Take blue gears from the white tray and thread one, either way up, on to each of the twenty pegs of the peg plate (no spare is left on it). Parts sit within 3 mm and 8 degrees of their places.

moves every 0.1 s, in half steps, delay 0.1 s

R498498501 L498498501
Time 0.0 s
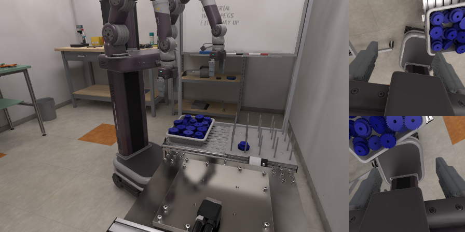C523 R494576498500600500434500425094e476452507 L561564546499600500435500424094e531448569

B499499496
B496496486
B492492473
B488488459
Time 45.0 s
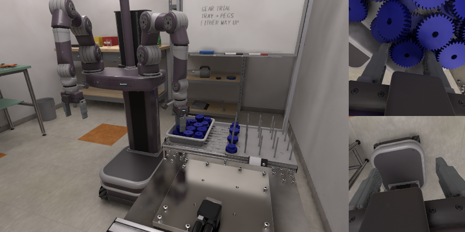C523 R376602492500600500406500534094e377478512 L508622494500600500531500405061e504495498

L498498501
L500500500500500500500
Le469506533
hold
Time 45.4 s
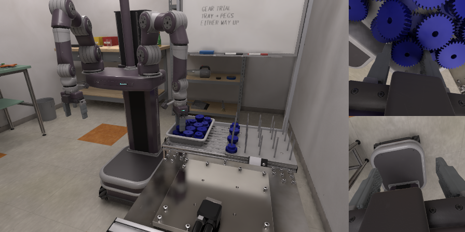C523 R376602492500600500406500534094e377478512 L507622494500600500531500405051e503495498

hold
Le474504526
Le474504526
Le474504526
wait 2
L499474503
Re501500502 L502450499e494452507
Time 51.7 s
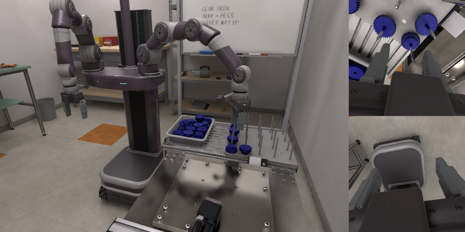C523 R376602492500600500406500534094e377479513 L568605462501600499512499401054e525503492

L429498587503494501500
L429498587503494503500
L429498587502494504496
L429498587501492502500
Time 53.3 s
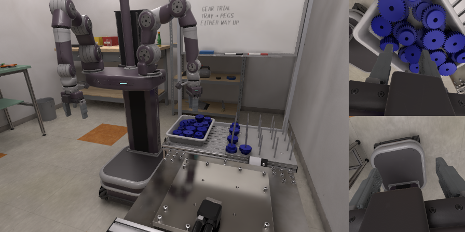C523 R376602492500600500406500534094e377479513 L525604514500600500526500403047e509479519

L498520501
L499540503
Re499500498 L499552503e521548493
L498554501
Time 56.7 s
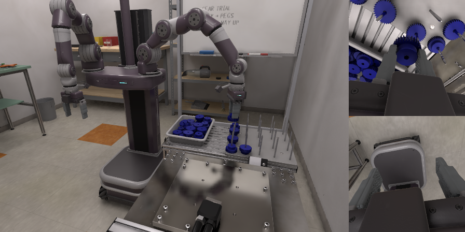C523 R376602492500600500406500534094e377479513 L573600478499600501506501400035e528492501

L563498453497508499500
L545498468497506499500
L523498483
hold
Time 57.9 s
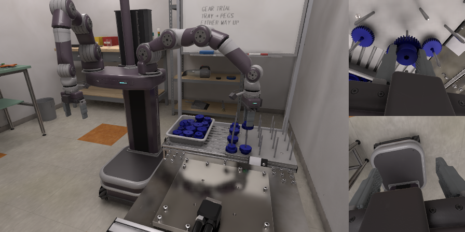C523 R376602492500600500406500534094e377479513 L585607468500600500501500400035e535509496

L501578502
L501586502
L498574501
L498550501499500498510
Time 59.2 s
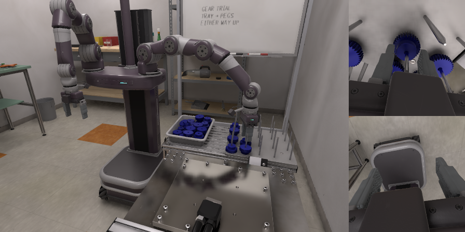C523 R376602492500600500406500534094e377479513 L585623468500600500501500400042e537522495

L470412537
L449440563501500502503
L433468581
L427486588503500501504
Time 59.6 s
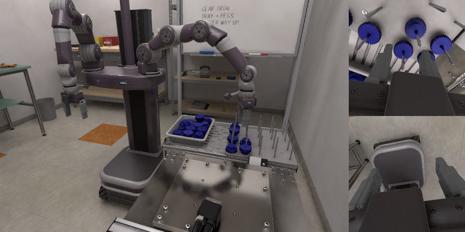C523 R376602492500600500406500534094e377479513 L580606475501600499501499400048e533502499

L426496591
L425498589501500502503
L424498592
L424498592501500502503
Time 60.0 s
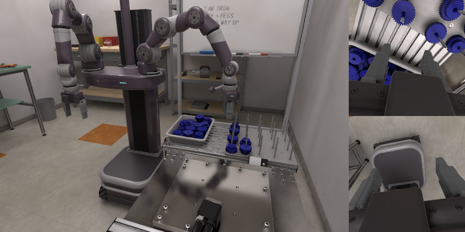C523 R376602492500600500406500534094e377479513 L565604493501600499500499400055e528489508

L424498592
L424498592503500501503
L424498592
L426498586
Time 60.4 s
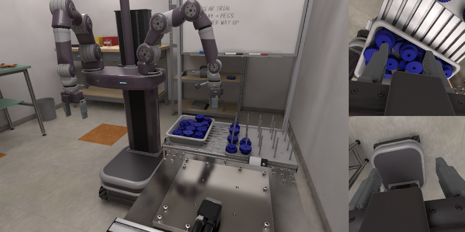C523 R376602492500600500406500534094e377479513 L548604513501600499500499400061e522481521

L439498572
L454498555
L474498531
hold
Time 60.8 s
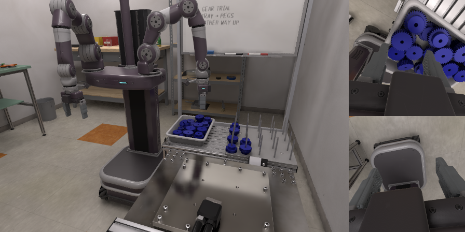C523 R376602492500600500406500534094e377479513 L536604526501600499500499400061e519478528

hold
hold
hold
L498520501
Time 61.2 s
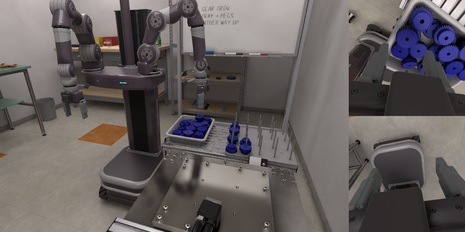C523 R376602492500600500406500534094e377479513 L536604527500600500500500400061e519478528

L498540501
L497554499
L497556499
L498548501
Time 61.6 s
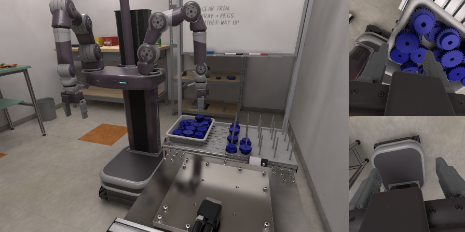C523 R376602492500600500406500534094e377479513 L536611527500600500500500400061e524485528

L496536502
L498528501
L500526500
L498516501
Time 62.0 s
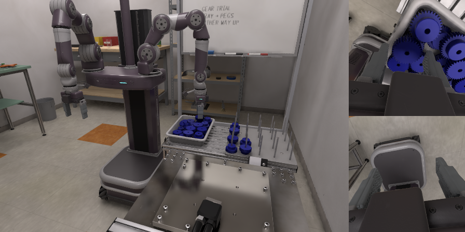C523 R376602492500600500406500534094e377479513 L536620527500600500500500400061e529493527

hold
L498498501
L498498501500500500481
hold
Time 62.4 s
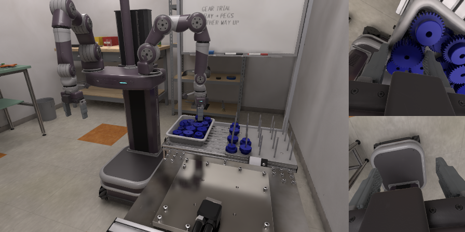C523 R376602492500600500406500534094e377479513 L536622527500600500500500400061e530495527

hold
hold
hold
hold
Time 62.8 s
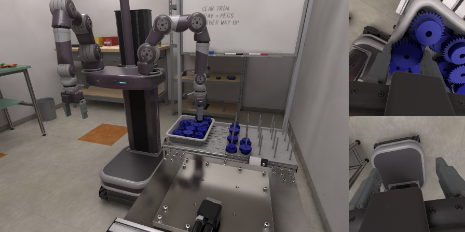C523 R376602492500600500406500534094e377479513 L536622527500600500500500400051e530495527

L500474500
Re501500502 L502450499e488452498
L513428490
L532424478501502502500
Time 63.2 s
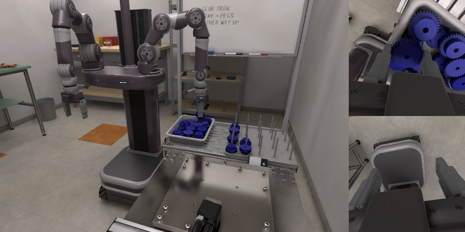C523 R376602492500600500406500534094e377479513 L536615527500600500500500400051e528490527

L557440460501506502500
L577460447499508503500
L589472438499508503500
L590474437499508503500
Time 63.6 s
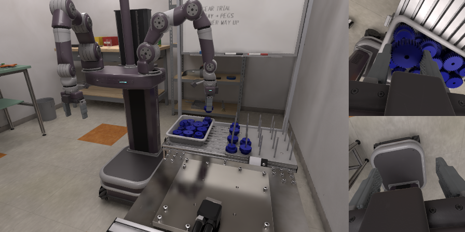C523 R376602492500600500406500534094e377479513 L549605518499600500496500400051e525482523

L589476440498508501500
L589480440498508501500
L591486439498508501500
L594494440498508501500
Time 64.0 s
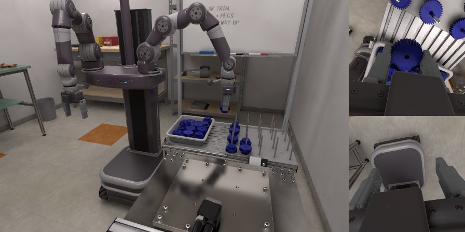C523 R376602492500600500406500534094e377479513 L568601505497600501491500400051e529486516

L593498443498508501500
L589498444500508500500
L572498454499506498500
L553500466499506498500
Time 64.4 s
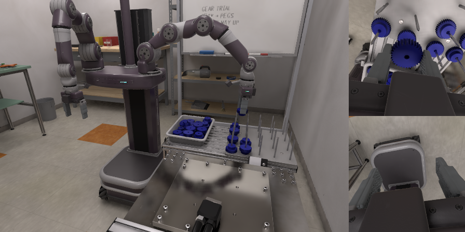C523 R376602492500600500406500534094e377479513 L587600493495600501485500401051e537499510

L527498482
hold
hold
L499498503
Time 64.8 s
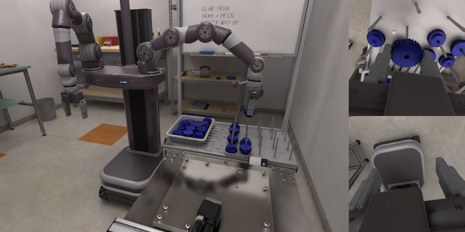C523 R376602492500600500406500534094e377479513 L593600490496600501483500401051e540505508

hold
hold
L496510502497500499500
L494522501
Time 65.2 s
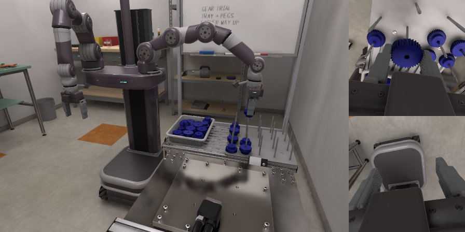C523 R376602492500600500406500534094e377479513 L593601490496600500483500401051e540506508

L496528500
L498528501
L501540502
L501558502
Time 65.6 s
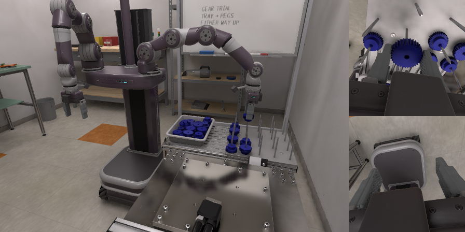C523 R376602492500600500406500534094e377479513 L592607490496600500483499401051e540509508

L500578500
L500588500
L500576500
L500550500499500498510
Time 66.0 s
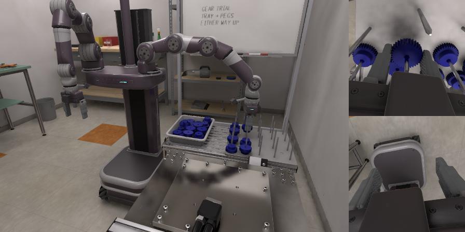C523 R376602492500600500406500534094e377479513 L592624490495600500483499401051e543521507

L498522501499500498509
hold
L499500503
hold
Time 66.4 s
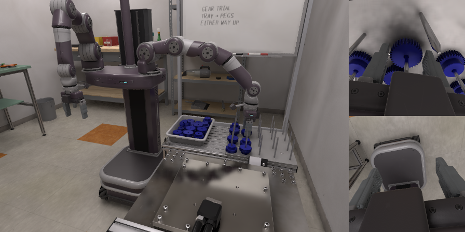C523 R376602492500600500406500534094e377479513 L592629490496600499483499401060e543528507

hold
hold
L498472501
L498444501
L498414501
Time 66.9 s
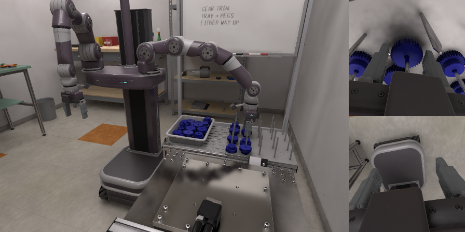C523 R376602492500600500406500534094e377479513 L592627490496600499483499401060e543526507

L494400501498500501500
L476400506494498502500
L451414512492498506500
L424444520488498507500
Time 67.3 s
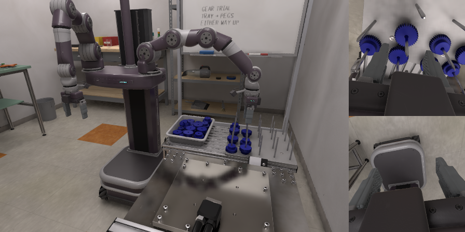C523 R376602492500600500406500534094e377479513 L591609490496600498484497401060e540509509

L404474524483496507500
L392492527482496508500
L390498528481496511500
L393502529481496511500
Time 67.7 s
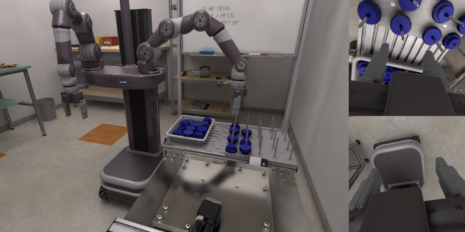C523 R376602492500600500406500534094e377479513 L573602494493599487486486402060e533492514

L393504529480496509503
L393506529480498509500
L393508529480498509500
L393508529482496508500
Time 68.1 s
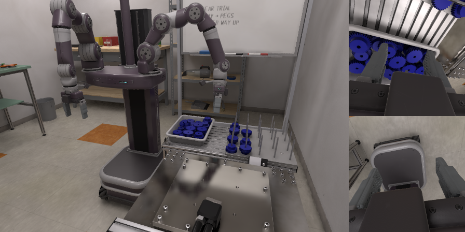C523 R376602492500600500406500534094e377479513 L551603500488595473490471405063e527485522

L393508529482496508500
L394508528482496508500
L398508526482498510500
L417506520486498508500
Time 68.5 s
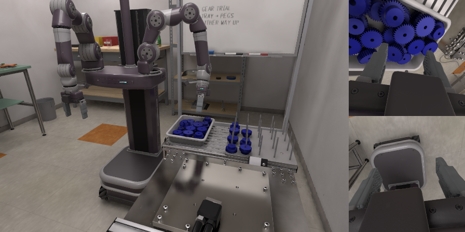C523 R376602492500600500406500534094e377479513 L529604505485590460494458409063e520485530

L439504515489498505500
L466502508
hold
hold
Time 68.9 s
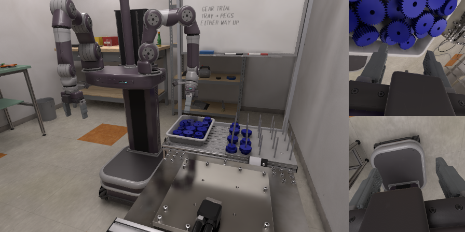C523 R376602492500600500406500534094e377479513 L516605508482586452497451413063e517487536

hold
hold
L499514509496488500497
L502532514493476499500
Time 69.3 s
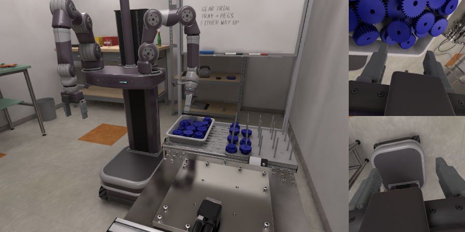C523 R376602492500600500406500534094e377479513 L516606508482586452497451413063e517487536

L499542509495476498500
L498546496497482499500
L497548482
L495546474499496498500
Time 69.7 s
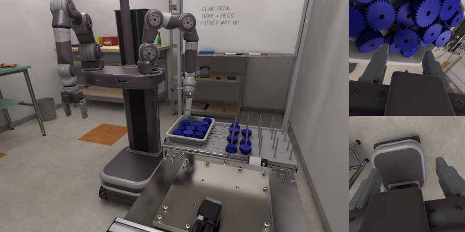C523 R376602492500600500406500534094e377479513 L516614509490584447509448415060e518496540

L493536475
L494526481
L497514488
hold
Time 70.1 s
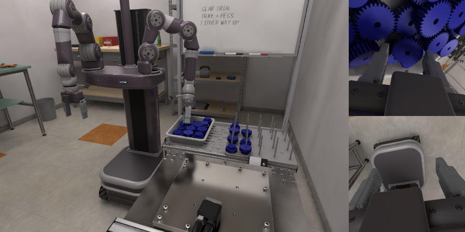C523 R376602492500600500406500534094e377479513 L515622505491584446511447416060e519504536

hold
L499498503500500500483
hold
hold
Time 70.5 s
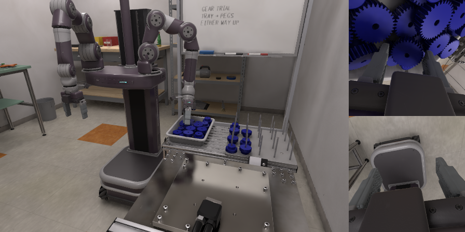C523 R376602492500600500406500534094e377479513 L515623504491584446511447416052e519505535

hold
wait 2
Re501500502 L497476499e502478499
L498452501
L504426500
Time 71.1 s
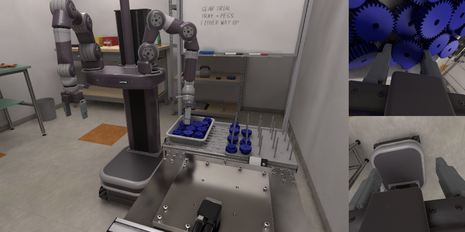C523 R376602492500600500406500534094e377479513 L515622504491584446511447416051e519504535

L515416500500502500500
L546430500508504499500
L579454501516506497500
L599472503522506495500
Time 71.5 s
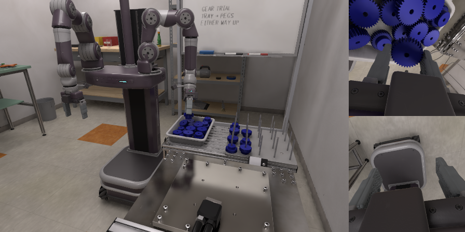C523 R376602492500600500406500534094e377479513 L519607504491586449509450414051e516489534

L606480502522506495500
L606480502521504493500
L604480503523504492500
L604478503523506492500
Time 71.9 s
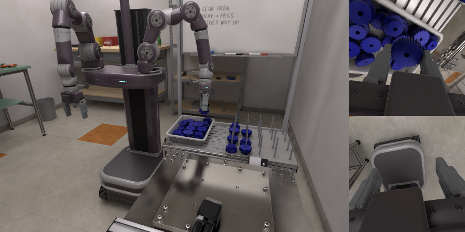C523 R376602492500600500406500534094e377479513 L541602505492593463504464407051e523483528

L604480503521506493500
L605484505522504495500
L605490505524504494500
L605498507523506492500
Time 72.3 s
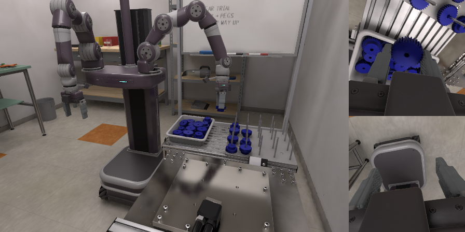C523 R376602492500600500406500534094e377479513 L563599506494597479499479402051e529484523

L605504507523506492500
L603506506523504492500
L598506506521504493500
L580504505517504493500
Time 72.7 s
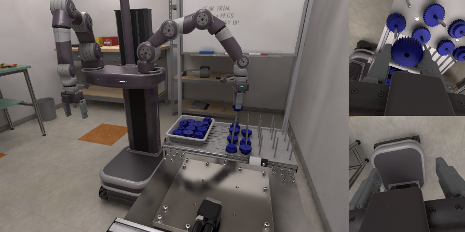C523 R376602492500600500406500534094e377479513 L585599507497600495495495400051e537494519

L558504503513504494500
L529500503
hold
hold
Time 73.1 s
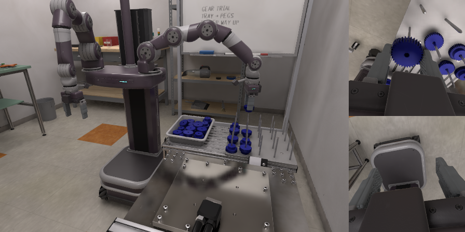C523 R376602492500600500406500534094e377479513 L598601508500600505492505400051e542504517

hold
hold
hold
L497500499
hold
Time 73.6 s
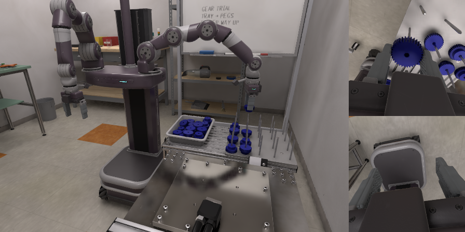C523 R376602492500600500406500534094e377479513 L598601508500600505492505400051e542504517

hold
hold
L498508501
L498520501
L498528501
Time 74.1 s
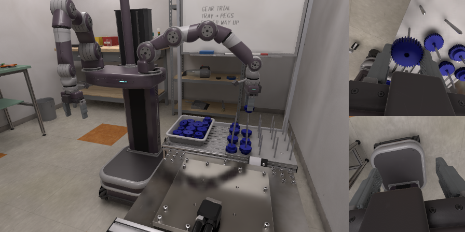C523 R376602492500600500406500534094e377479513 L598602507500600505492505400051e542504517

L498528501
L498542501
L500560500
L500578500
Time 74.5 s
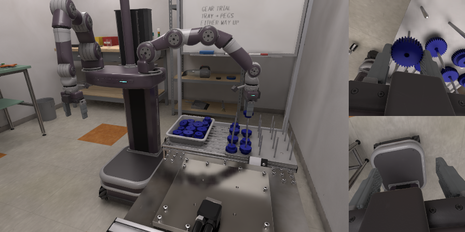C523 R376602492500600500406500534094e377479513 L598610507500600505492505400051e543509516

L500584500
L498568501
L498546501501500497510
L498522501501500497508
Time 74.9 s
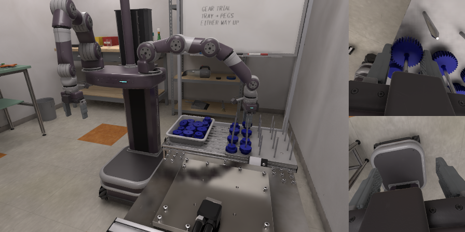C523 R376602492500600500406500534094e377479513 L598626507500600505492505400051e545523516

hold
hold
hold
hold
L500472500
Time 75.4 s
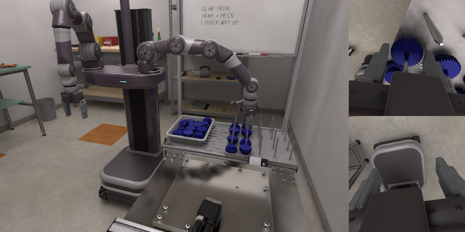C523 R376602492500600500406500534094e377479513 L598628507500600505492505400059e546526515

L498444501
L496416500
L489406500498498501500
L474416500498492501500
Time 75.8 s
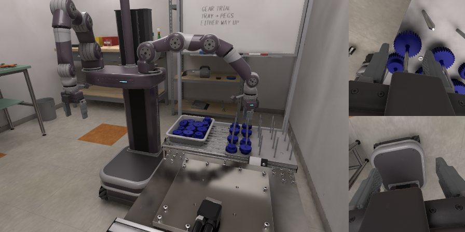C523 R376602492500600500406500534094e377479513 L598619507501600505492505400059e545517516

L455438502499482503497
L431466501501472502500
L415482500498466501500
L407494501498464501500
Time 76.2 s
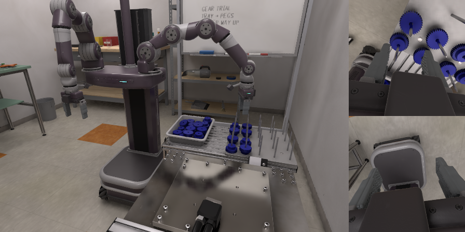C523 R376602492500600500406500534094e377479513 L589606507501600504504504400056e539500516

L405498502498462501496
L402500501498462501500
L402502501498464501500
L403506503498464501500
